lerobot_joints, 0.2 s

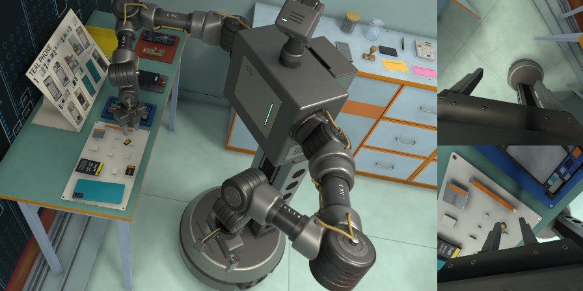R joints 87 44 -111 115 -70 -11 55, 436 -299 846, 0 0 -100, -97 -24 1, 38. L joints 115 53 -106 131 -84 14 166, 408 335 1039, 0 0 -100, 0 -100 0, 110. Torso joints 759. Base. Camera 738 650 2011, -39 -50 -77, -88 46 15
{"right_j1.pos": 86.9, "right_j2.pos": 43.9, "right_j3.pos": -111.4, "right_j4.pos": 114.7, "right_j5.pos": -69.5, "right_j6.pos": -11.5, "right_j7.pos": 55.2, "right_grip.pos": 35, "left_j1.pos": 114.5, "left_j2.pos": 53.5, "left_j3.pos": -105.6, "left_j4.pos": 131.0, "left_j5.pos": -83.8, "left_j6.pos": 13.7, "left_j7.pos": 166.4, "left_grip.pos": 100, "t1.pos": 759.0, "forward.pos": 0.0, "left.pos": 0.0, "turn_left.pos": 0.0}

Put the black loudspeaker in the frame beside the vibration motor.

{"right_j1.pos": 86.7, "right_j2.pos": 40.1, "right_j3.pos": -111.3, "right_j4.pos": 110.8, "right_j5.pos": -69.1, "right_j6.pos": -10.3, "right_j7.pos": 43.4, "right_grip.pos": 35, "left_j1.pos": 114.6, "left_j2.pos": 53.5, "left_j3.pos": -105.6, "left_j4.pos": 131.1, "left_j5.pos": -83.8, "left_j6.pos": 13.7, "left_j7.pos": 166.5, "left_grip.pos": 100, "t1.pos": 759.0, "forward.pos": 0.0, "left.pos": 0.0, "turn_left.pos": 0.0}
